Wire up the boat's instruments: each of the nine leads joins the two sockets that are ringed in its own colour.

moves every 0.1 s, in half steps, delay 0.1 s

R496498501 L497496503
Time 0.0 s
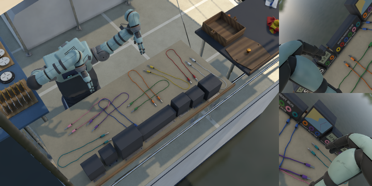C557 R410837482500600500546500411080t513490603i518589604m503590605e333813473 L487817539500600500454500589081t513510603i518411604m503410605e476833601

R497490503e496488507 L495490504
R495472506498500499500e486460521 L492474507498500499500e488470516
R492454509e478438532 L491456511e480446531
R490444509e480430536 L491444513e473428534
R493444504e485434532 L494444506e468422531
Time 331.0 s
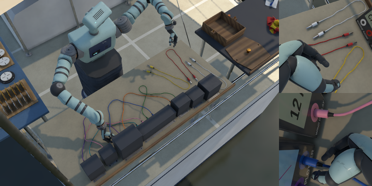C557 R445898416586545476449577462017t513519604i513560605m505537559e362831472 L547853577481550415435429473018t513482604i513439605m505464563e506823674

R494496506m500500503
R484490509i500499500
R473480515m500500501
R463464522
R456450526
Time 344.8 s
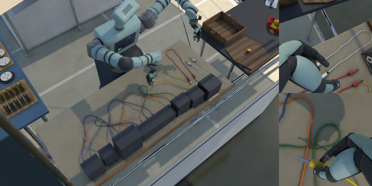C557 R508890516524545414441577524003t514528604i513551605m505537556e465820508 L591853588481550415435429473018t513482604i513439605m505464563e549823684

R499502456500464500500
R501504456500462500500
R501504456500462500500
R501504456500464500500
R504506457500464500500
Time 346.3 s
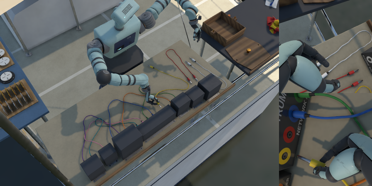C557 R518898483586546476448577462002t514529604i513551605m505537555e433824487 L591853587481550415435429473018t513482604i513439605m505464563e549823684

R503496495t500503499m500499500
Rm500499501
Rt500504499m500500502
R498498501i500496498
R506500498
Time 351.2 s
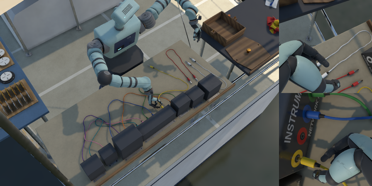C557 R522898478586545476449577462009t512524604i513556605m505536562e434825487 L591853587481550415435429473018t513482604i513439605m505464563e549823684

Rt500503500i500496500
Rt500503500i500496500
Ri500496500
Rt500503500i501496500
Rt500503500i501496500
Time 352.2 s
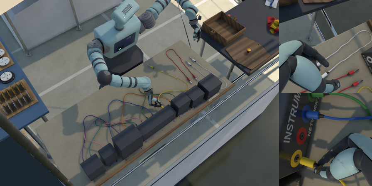C557 R521898478586545476449577462000t513530604i514546605m505536562e434825487 L591853588481550415435429473018t513482604i513439605m505464563e549823684

hold
Rm500500497
hold
R499496498t500506499i500494498
R504496493m500500498
R507496488i501494498
R510498484t502507498i502492497m500500498
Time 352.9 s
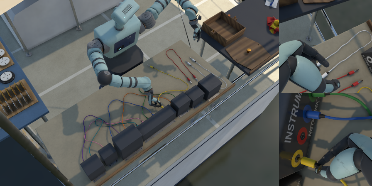C557 R522898478586545476449577462000t512531604i514546605m505536557e434826487 L591853588481550415435429473018t513482604i513439605m505464563e549823684

R511498482t503508497i502491497m500501498
R513496481t503510497i502490497
R516496478t503511497i502489496m500501498
R516500478t503511497
R512498484i502488495
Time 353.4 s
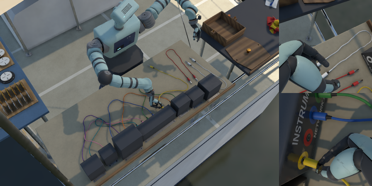C557 R524898475586545476449577462000t511532604i514546606m506538554e436827487 L591853588481550415435429473018t513482604i513439605m505464563e550823684

R509496487m500500499
R504498493t504508497i502491497m500499500e507494504
R499498502t503499499i500501499m500500503e501492502
R495498506t502489500i499511500m500498506
Rt502487500i499514500m500499505
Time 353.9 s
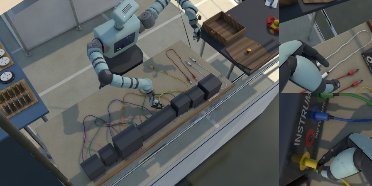C557 R524898475586545476449577462000t511531604i514547605m506537554e436826487 L591853588481550415435429473018t513482604i513439605m505464563e550823684

R495494504t501487500i499514500m500500503
R494494506t500493500i499507500m500500502
R494496506t500498500i500502500m500500504
R494498506
R488494508
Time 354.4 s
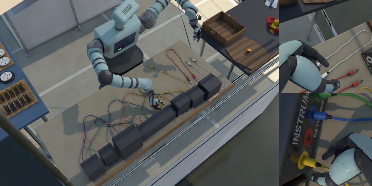C557 R524898475586545476449577462018t513518604i513561605m506536560e436825487 L591853588481550415435429473018t513482604i513439605m505464563e549823684

R478484509
R465470517
R455456524
R454440527
R458432527
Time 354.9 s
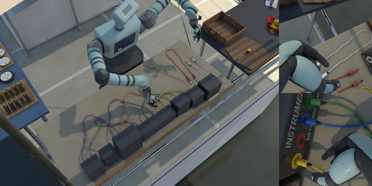C557 R517892479586545476449577462018t513518604i513561605m506536563e429820486 L591853588481550415435429473018t513482604i513439605m505464563e549823685

R471448521
R488476508
hold
hold
hold
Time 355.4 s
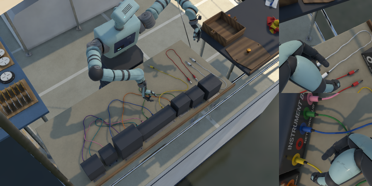C557 R511882483586545476449577462018t513518604i513561605m506536563e423813487 L591853588481550415435429473018t513482604i513439605m505464563e549823684

hold
hold
R497496503
R498496501
R498496501
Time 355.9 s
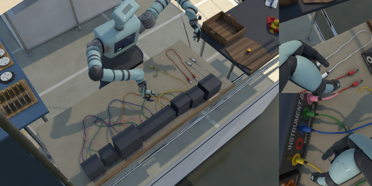C557 R511882483586545476449577462018t513518604i513561605m506536563e423813487 L591853588481550415435429473018t513482604i513439605m505464563e549823684

hold
hold
B500502500
B500511500
B500525500
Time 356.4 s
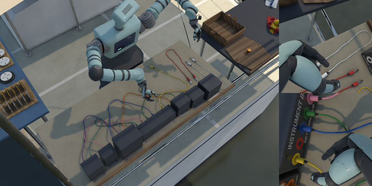C557 R511882484586545476449577462018t513518604i513561605m506536563e423813487 L591853588481550415435429473018t513482604i513439605m505464563e550823685

B500539501
B500548501
B500550501
B500544501
B500532500
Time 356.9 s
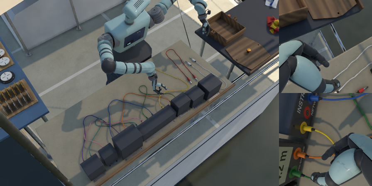C557 R531882499586545476449577461018t513518604i513561605m506536563e440813500 L611854603481549415435429473018t513482604i513439605m505464563e566823697

B500515500
hold
hold
hold
hold
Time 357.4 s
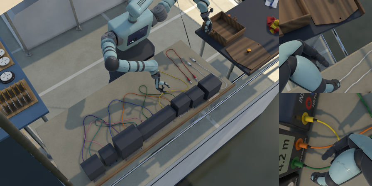C557 R534882501586544477450578462018t513518604i513561605m506536563e446813505 L613852605481550415435430473018t513482604i513439605m505464563e573823703

hold
hold
hold
hold
R493496512500516500500
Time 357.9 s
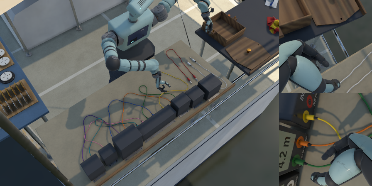C557 R535882502586545477449577461018t513518604i513561605m506536563e447813505 L615853606481550415435429473018t513482604i513439605m505464563e573823703

R495494525500532500500
R497494530500538500500
R495494533500538500500
R493494531498538501500
R493496531498538501500
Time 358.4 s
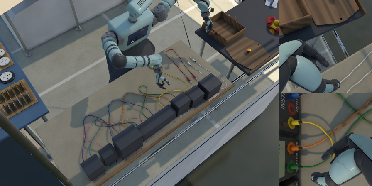C557 R534881508575545452440577478018t513518604i513561605m506536563e456811508 L615853606481550415435429473018t513482604i513439605m505464563e573823703

R495498533500538500500
R495496533500538500500
R495496533500538500500
R494498535500538500500
R494498535500538500500
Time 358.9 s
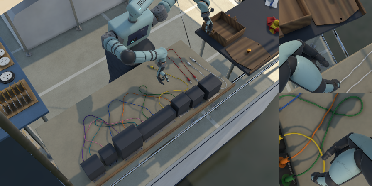C557 R532881516553545428436577501018t513518604i513561605m506536563e470810515 L615853606481550415435429473018t513482604i513439605m505464563e573823703

R496500535500538500500
R496500535500538500500
R496500535499538498500
R494500535500538500500
R494500535500538500500
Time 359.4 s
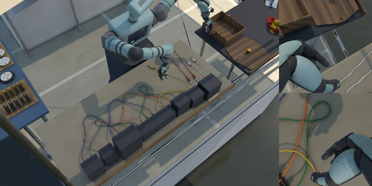C557 R531882525524544413441577523018t513518604i513561605m506536563e482813522 L615853606481550415435429473018t513482604i513439605m505464563e573823703

R496502535500538500500
R496502535500536500500
R495502533501536504500
R495504531504536507500
R494504529509534510500
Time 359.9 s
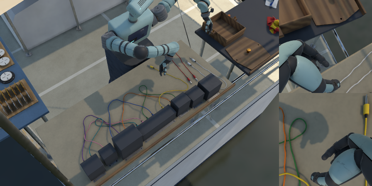C557 R529883535491545411451576543018t513518604i513561605m506536563e490817529 L615853606481550415435429473018t513482604i513439605m505464563e573823703

R496502526514532510500
R495502525516532510500
R493504525516532512500
R493504525518532511500
R494504523517532509500
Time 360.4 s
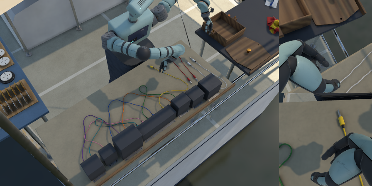C557 R527885543459553426461563567018t513518604i513561605m506536563e494823532 L615853606481550415435429473018t513482604i513439605m505464563e573823703

R494506523517532507500
R492508523519532507500
R492508521520530504500
R489506520520532504500
R489506520520532504500
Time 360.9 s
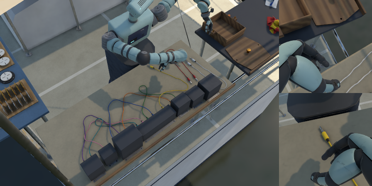C557 R525887550437561452480547586018t513518604i513561605m506536563e494831529 L615853606481550415435429473018t513482604i513439605m505464563e573823703

R491508519520532502500
R489510518519532500500
R488512516519532500500
R488512516520532498500
R488512516520532498500
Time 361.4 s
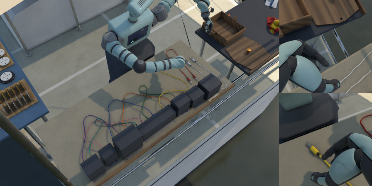C557 R523891556426566486508530595018t513518604i513561605m506536563e487843521 L615853606481550415435429473018t513482604i513439605m505464563e573823703

R486512515520532496500
R486512515520534496500
R486514515519534494500
R485514513519532492500
R485514511520532492500e442566488
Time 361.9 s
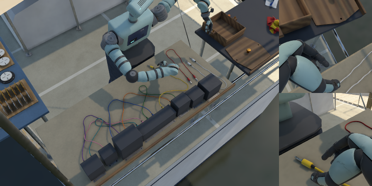C557 R520895561430568521539511592018t513518604i513561605m506536563e474859514 L615853606481550415435429473018t513482604i513439605m505464563e573823703

R486514509519530492500e443564492
R489508505511518495500
hold
hold
hold
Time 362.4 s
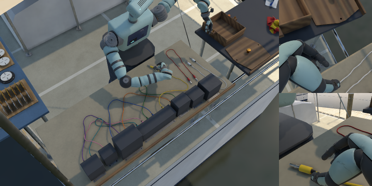C557 R519898563439568540554500584018t513518604i513561605m506536563e463871511 L615853606481550415435429473018t513482604i513439605m505464563e573823703

hold
hold
R498500501
R498500501
hold
hold
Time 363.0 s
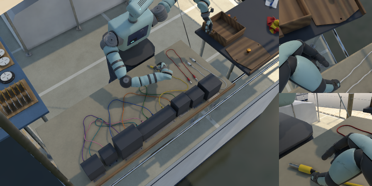C557 R519898563438568540554500584018t513518604i513561605m506536563e463871511 L615853606481550415435429473018t513482604i513439605m505464563e573823703

R485510511496500495500t500505500i500495500
R471522521495498491500
R470522520496498493500i500495500
R477518515t500501500i500498500
R483516512499500498500t500505499i500495499m500500499
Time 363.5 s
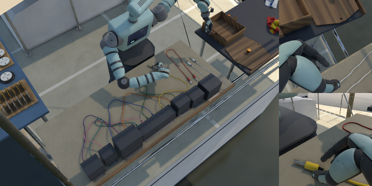C557 R514903567441572537553500585011t513523604i513556605m506536563e459873511 L615853606481550415435429473018t513482604i513439605m505464563e573823703

R486514509t500499500i500499500m499500500
R489506505t500503499i500496499m500500499
Rt500499501i500501501m500500501
R498500501t499500500i500499500m500501500
Rt500505499i501495498m500500499
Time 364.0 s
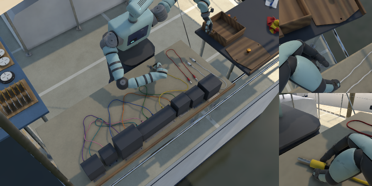C557 R512905568442572537553500585007t514525604i513553605m505536562e457876511 L615853606481550415435429473018t513482604i513439605m505464563e573823703

Rt500510498i501490497m500500497
hold
Rt499508498m500500497
Rt499508498m500500497
Ri501492498
Rm500500497
R498496501t499509497
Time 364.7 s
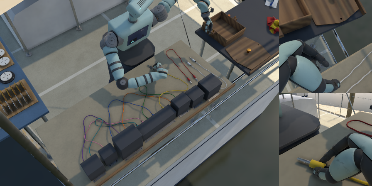C557 R512906568441572537553500585003t514527604i513549604m505537558e457876511 L615853606481550415435429473018t513482604i513439605m505464563e573823703

R496482501
R498464501498498501500t499508498i501493498m500500498
R503450497493486504500t500504499i501496499
R508446498486474509500t500503500m500501499
R511456496482470510500i500497499m500501500
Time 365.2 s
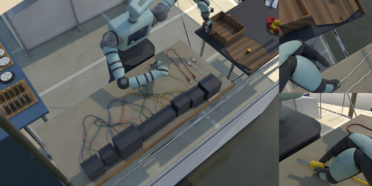C557 R512899568439572532549503587003t513528604i513550605m506537554e460871510 L615853606481550415435429473018t513482604i513439605m505464563e573823703

R513470496481468508500i500497499m500500501
R513482494481468506500
R512488492480468504500t501506498i501494498
R512490492480470504500t501507498i501492498
R515490493480470502500t501508498m500501499
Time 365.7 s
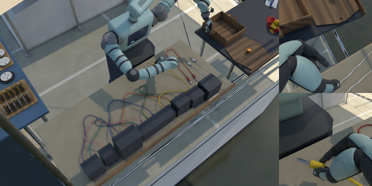C557 R516892565429570499521522595003t513527604i513550605m506537555e477854514 L615853606481550415435429473018t513482604i513439605m505464563e573823703

R517492493479468500500t501509497i502491497
R517492493479468500500t501510497i502490496m500501498
R514492491481468500500i502489496
R514494490480468498500
R515494489480468496500
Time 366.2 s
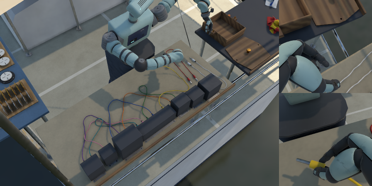C557 R521890561433566465492540591003t513528604i514549605m506538553e490840524 L615853606481550415435429473018t513482604i513439605m505464563e573823703

R517494488479468494500
R517494488481468493500
R515496489481470493500
R517496486481468491500t502509497i501491497
R517496486482468489500t501505499i500495499
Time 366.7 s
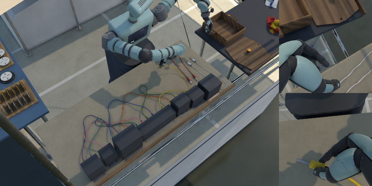C557 R527890557451559436469556576003t513528604i514549605m506538553e497830534 L615853606481550415435429473018t513482604i513439605m505464563e573823703

R517496486482468489500t501504499i500496499m500499501
R518498484484468488500m500499502
R518498484486468488500i501495498
R518498484486468488500m500500502
R519498481488468489500
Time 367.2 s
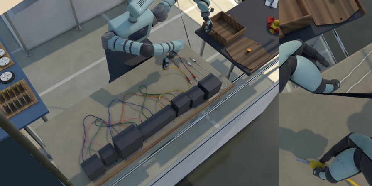C557 R534889552480551416455571554003t514528604i513550605m506537554e500824540 L615853606481550415435429473018t513482604i513439605m505464563e573823703

R521498479493466492500
R520500477497464497500
R522500476500464500500
R524500476500462500500
R523500474499462498500
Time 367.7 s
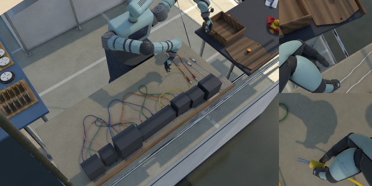C557 R542890546511546412445576533003t514528604i513550605m506537556e499821540 L615853606481550415435429473018t513482604i513439605m505464563e573823703

R523500474499462498500e490502482
R523502474500462500500
R523502472500462500500
R523502472499464498500
R521504473499464498500
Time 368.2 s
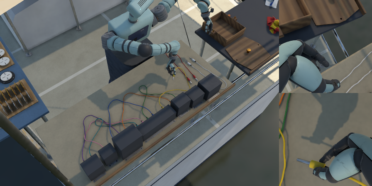C557 R550891538542546422437577511003t514528604i513550605m506537556e496820536 L615853606481550415435429473018t513482604i513439605m505464563e573823703

R521506473500462500500
R523506472500462500500
R522506470500464500500
R520506471499464498500i501494499
R520506471499462498500i501495499
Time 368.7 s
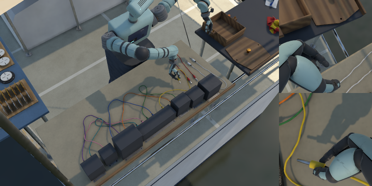C557 R558893531566546441437577489003t514528604i513550605m506537556e491821529 L615853606481550415435429473018t513482604i513439605m505464563e573823703

R520508471498462501500
R520510471500462500500i501494498
R520508471499462498500i500495498
R518508469499466498500t501505499i501494498
R520504469499480498500t501507498i501493498m500500499
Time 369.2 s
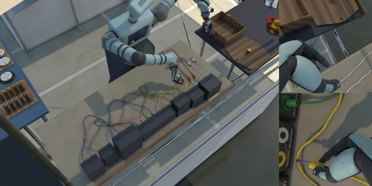C557 R565896524583546468445577466003t514527604i514550605m506537556e485824521 L615853606481550415435429473018t513482604i513439605m505464563e573823703

R520500469500492500500t501504499i501495499
R511496482500498500500m499500500
Ri500495498m500500501
hold
hold
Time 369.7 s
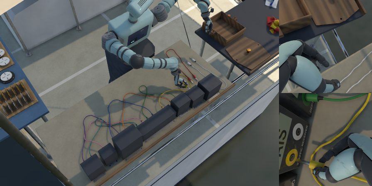C557 R570897518586545477449577461003t514527604i514550605m505537555e483827519 L615853606481550415435429473018t513482604i513439605m505464563e573824703

hold
R498498501
R498498499
R498498494
R501498489
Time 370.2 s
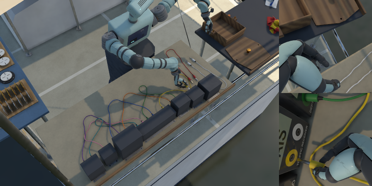C557 R570898518586545476449577461003t514527604i513550605m506537556e483827519 L615853606481550415435429473018t513482604i513439605m505464563e573823703

R503498489
R503498491
R505496490
R506496492
R503496495
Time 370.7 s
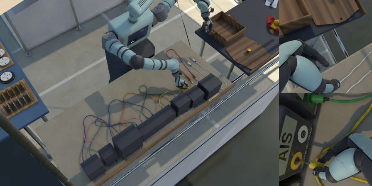C557 R571898515586545476449577461003t514527604i513550605m506537556e484828519 L615853606481550415435429473018t513482604i513439605m505464563e573823703

R498496499
hold
hold
R504494493503502503500t500506498i501494498
R510492486507504504500t500510497i501490497
